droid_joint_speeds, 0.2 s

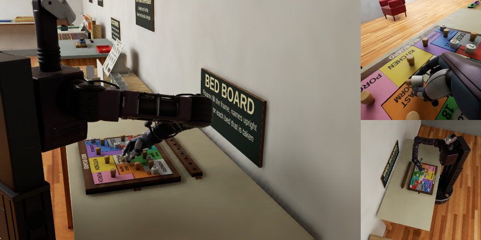R joints 82 40 -112 107 132 -49 -27, 306 -24 54, -69 2 -72, 14 99 -10, 7, tips 11 30 105, 18 62 106, 5 36 63, -8 34 56, -18 33 50. Torso joints 633. Base. Camera -529 -1068 641, 69 65 -32, 68 -73 0

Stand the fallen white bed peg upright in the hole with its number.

[0.05, 0.09, 0.05, 0.13, -0.07, 0.05, -0.05, 1.00, 0.000, 0.000, 0.000, 0.000, 0.000, 0.000, 0.000, 0.000, 0.000, 0.000, 0.000, 0.000, 0.000, 0.000, 0.000, 0.000, 0.000, 0.000, 0.00]
